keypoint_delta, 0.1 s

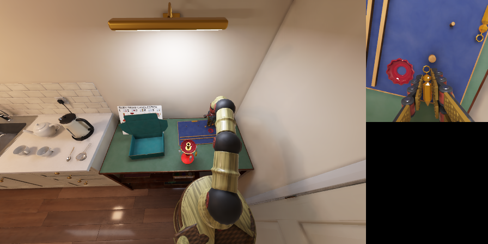R 283 1031 784, 0 100 0, -37 0 93, 15. Base. Camera 1080, 0 78 62, 100 0 0

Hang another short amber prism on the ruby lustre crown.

R482468489504498510511500479
